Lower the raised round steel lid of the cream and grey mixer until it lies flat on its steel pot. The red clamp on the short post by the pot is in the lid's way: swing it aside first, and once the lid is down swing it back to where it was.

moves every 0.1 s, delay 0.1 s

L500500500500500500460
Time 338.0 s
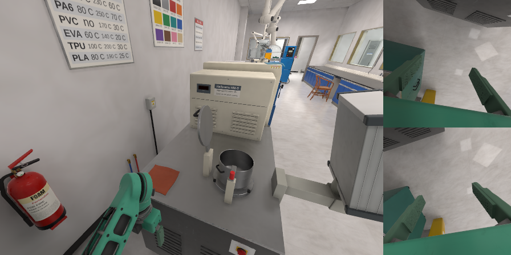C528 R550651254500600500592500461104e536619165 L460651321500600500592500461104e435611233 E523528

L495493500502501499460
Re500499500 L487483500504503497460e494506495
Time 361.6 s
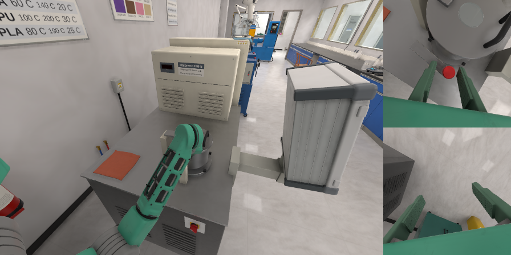C535 R555645215500600500545500410104e488613157 L495629376496585553600500508043e448627281 E563535

hold
L500500500500500500462
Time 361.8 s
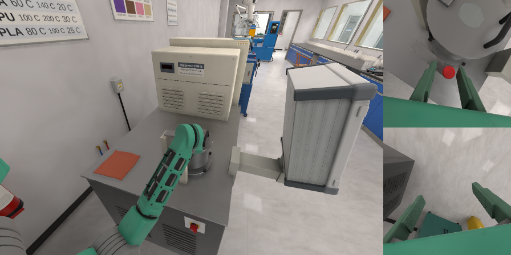C535 R555645215500600500545500410104e488613157 L495629376496585553600500508035e448627281 E563535

hold
hold
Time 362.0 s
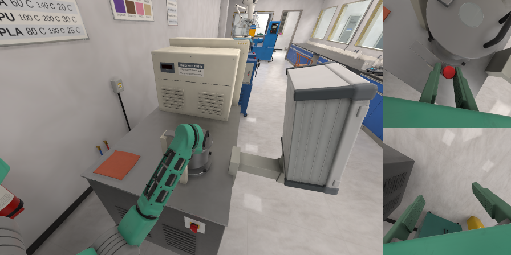C535 R556645215500600500545500410104e488613157 L495629376496585553600500508022e448627281 E563535

hold
hold
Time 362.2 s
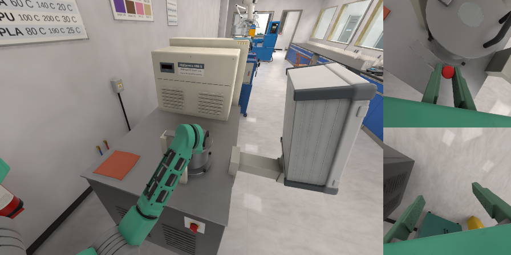C535 R556645215500600500545500410104e488613157 L495629376496585553600500508022e448627281 E563535

hold
L499499500501501500500
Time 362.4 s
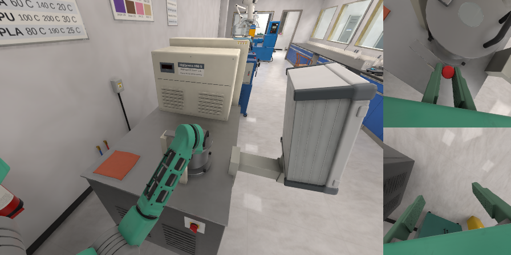C535 R556645215500600500545500410104e488613157 L495629376496585553600500508022e448627281 E563535

L499499498501508500500
L499499497501515500500
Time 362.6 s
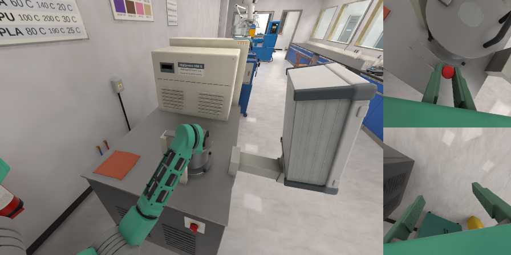C535 R556645215500600500545500410104e488613157 L495629376496585553600500508022e448627281 E563535

L498499496500519500500
L498500496500520500500
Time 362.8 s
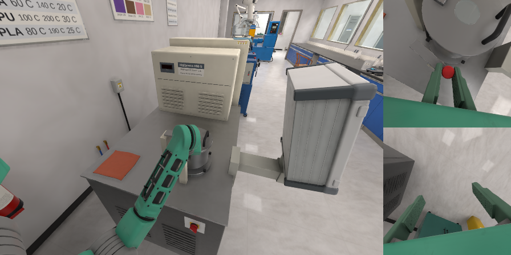C535 R556645215500600500545500410104e488613157 L495629376502585553600500497022e446628280 E563535

L498500495500520500500
L498500495500521500500
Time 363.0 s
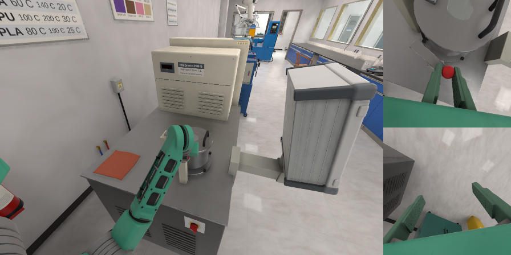C535 R556645215500600500545500410104e488613157 L495629375511585552598500480022e443630278 E563535

L497500496500520500500
L497500496500520500500
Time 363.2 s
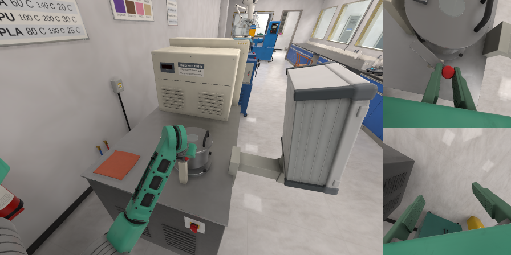C535 R555646215500600500545500410104e488613157 L495629374519585550594500466022e441630277 E563535

L497500496500520500500
L497500496500521500500
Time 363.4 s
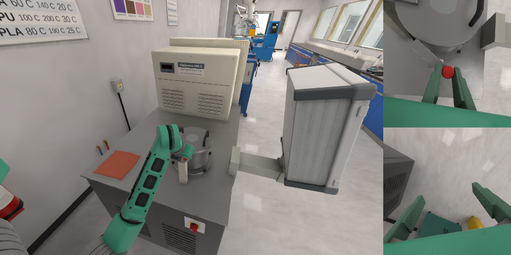C535 R556645215500600500545500410104e488613157 L494629373524585548590500456022e440631277 E563535

L496500496500520500500
L496500496500520500500
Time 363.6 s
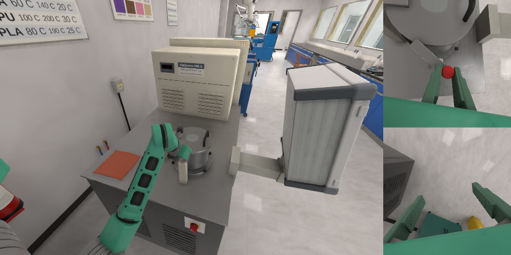C535 R555646215500600500545500410104e488613157 L494629372530585544582500443022e439631276 E563535

L496500496500520500500
L496500496500520500500
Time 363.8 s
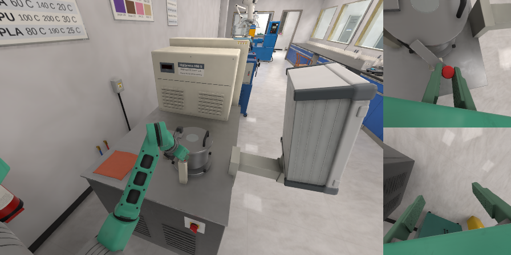C535 R556645215500600500545500410104e488613157 L493629372536584539574500432022e438631277 E563535

L496500497500520500500
L495500497500521501500
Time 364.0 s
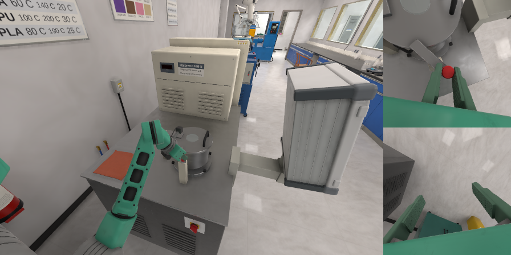C535 R555645215500600500545500410104e488613157 L492629371543584532561500420022e437630278 E563535

L495500497500520501500
L495500497500520500500
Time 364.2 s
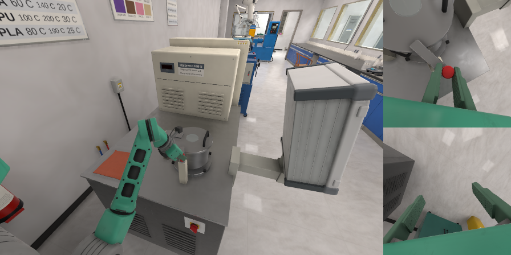C535 R555645215500600500545500410104e488613157 L491629370546584527551500414022e437629279 E563535

L495500497500520500500
L495500498500520500500
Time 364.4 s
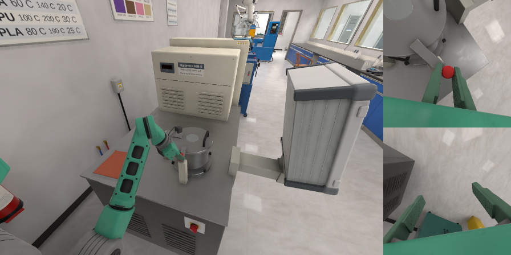C535 R556645215500600500545500410104e488613157 L490629370550584519535500406022e436627283 E563535

L495500498500520500500
L495500498500519500500
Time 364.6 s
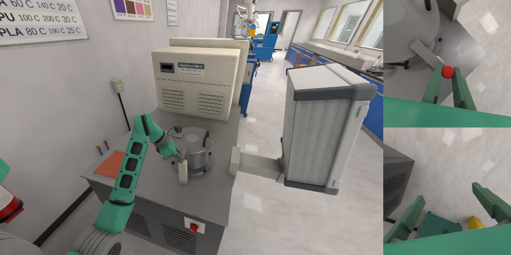C535 R556646215500600500545500410104e488613157 L489629370552585512522500402022e436625285 E563535

L497500499500512500500
L497500499500506500500
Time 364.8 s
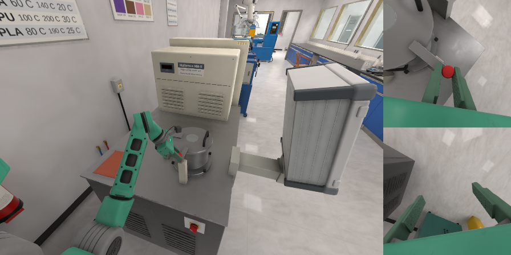C535 R556645215500600500545500410104e488613157 L489629370553584505510500400022e436624287 E563535

hold
hold
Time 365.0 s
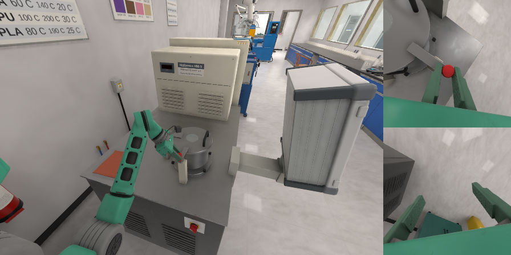C535 R556645215500600500545500410104e488613157 L489629370553584504508500400022e436623288 E563535

L498500500500500501532
hold
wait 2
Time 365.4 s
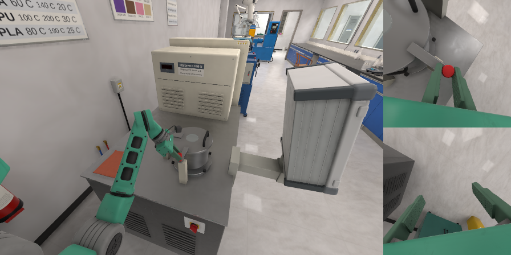C535 R556645215500600500545500410104e488613157 L489629370553585504507500400022e436623288 E563535

hold
hold
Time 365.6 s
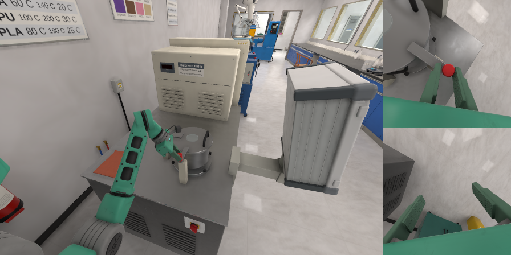C535 R555646215500600500545500410104e488613157 L488629370553585504507500400033e436623288 E563535

hold
hold
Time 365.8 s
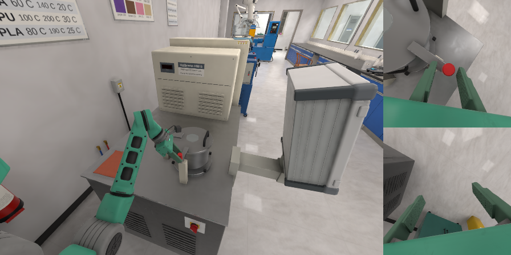C535 R555646215500600500545500410104e488613157 L488629370553585504507500400051e436623288 E563535

hold
hold
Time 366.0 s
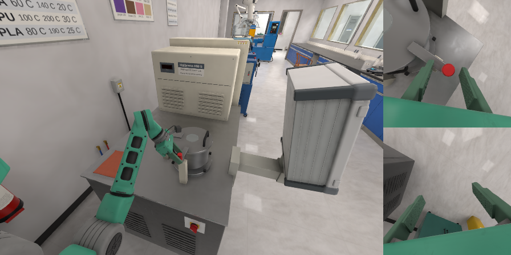C535 R555646215500600500545500410104e488613157 L488629370553585504507500400054e436623288 E563535

L500497500
L499486499
L498473498500498500500
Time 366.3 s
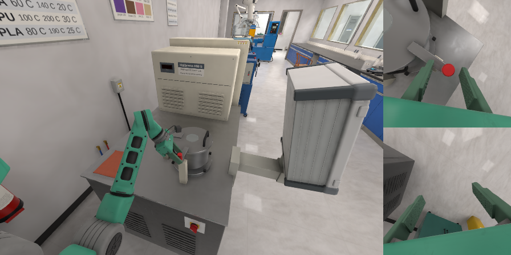C535 R555645215500600500545500410104e488613157 L488628369553585504507500400054e436623288 E563535

L494465493500491500500
L490465488500484500500
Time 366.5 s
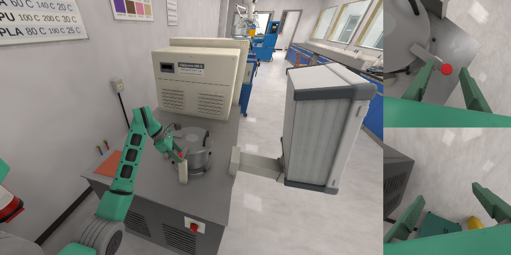C535 R555646215500600500545500410104e488613157 L488621369553585505510500400054e436620289 E563535

L485473483500481500500
L483481481500480500500
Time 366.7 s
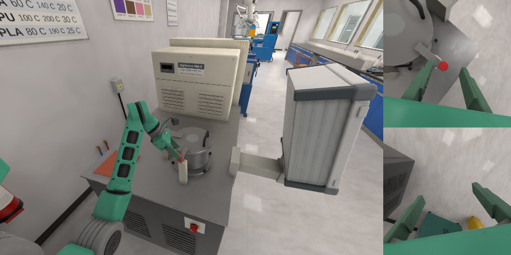C535 R555646215500600500545500410104e488613157 L485615366552585512522500403054e435621286 E563535

L481487479499479500500
L480490478499480500500
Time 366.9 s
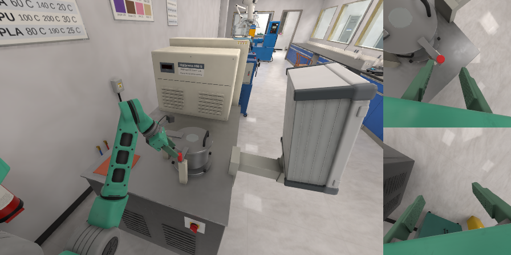C535 R555646215500600500545500410104e488613157 L483612363550585518533501406054e435621283 E563535

L478493477500480500500
L478494476500480500500e492505468
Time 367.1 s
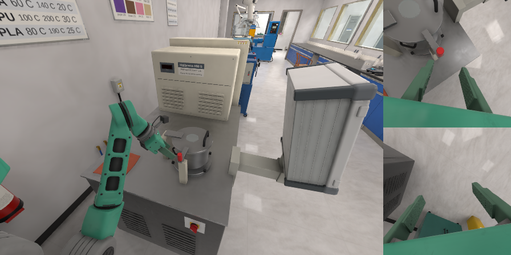C535 R555645215500600500545500410104e488613157 L478610359547585525546500411054e434623278 E563535

L479496477499483500500e492500467
L482497479499487500500e493498471
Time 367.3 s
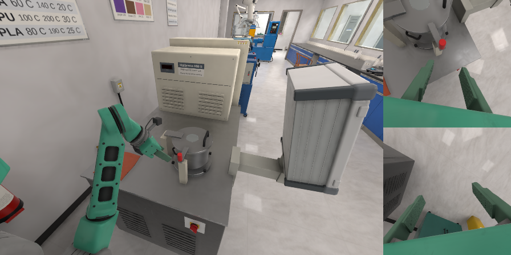C535 R555646215500600500545500410104e488613157 L473608353542584533561500421054e431625268 E563535

L489499487e496500483
L496500495e498500494
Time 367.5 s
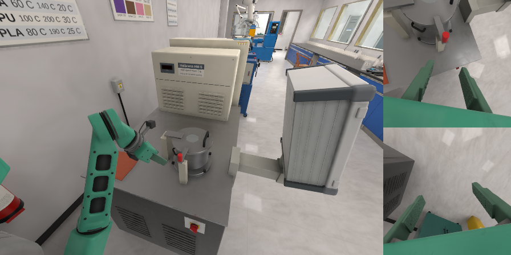C535 R555647215500600500545500411104e488614157 L469608349540584536567500426054e430626264 E563535

L499500500500500501500e500499500
Le500500500
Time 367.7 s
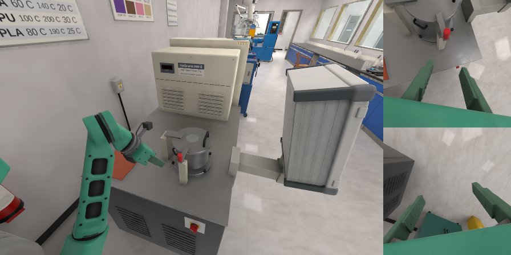C535 R555647215500600500545500411104e488614157 L469608348540584536568500426054e430626264 E563535

hold
hold
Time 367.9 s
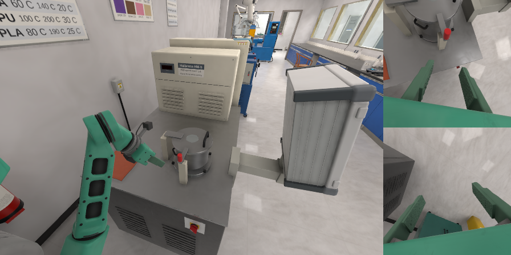C535 R556646215500600500545500410104e488614157 L469608348539585536568500426054e430625264 E563535

hold
hold
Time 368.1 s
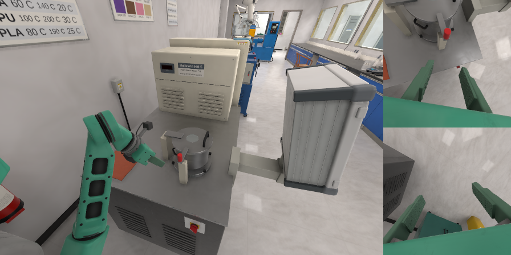C535 R555646215500600500545500410104e488614157 L469608348539585536568500426054e430625264 E563535

hold
hold
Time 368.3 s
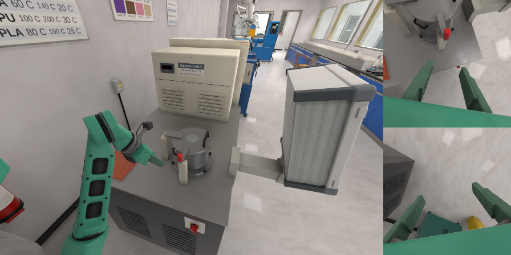C535 R555646215500600500545500410104e488614157 L469608348539585536568500426054e430625264 E563535

hold
hold
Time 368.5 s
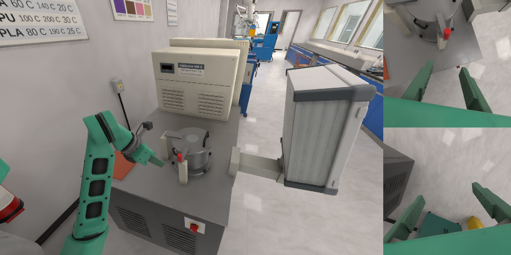C535 R555646215500600500545500410104e488614157 L469608348539585536568500426054e430625264 E563535

hold
hold
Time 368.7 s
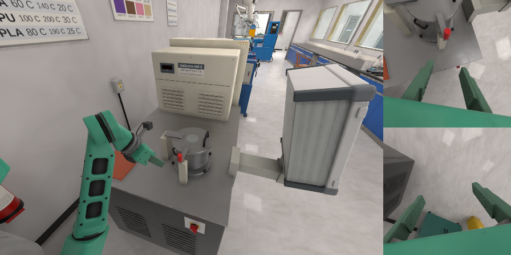C535 R555646215500600500545500410104e488614157 L469608348539585536568500426054e430625264 E563535

done
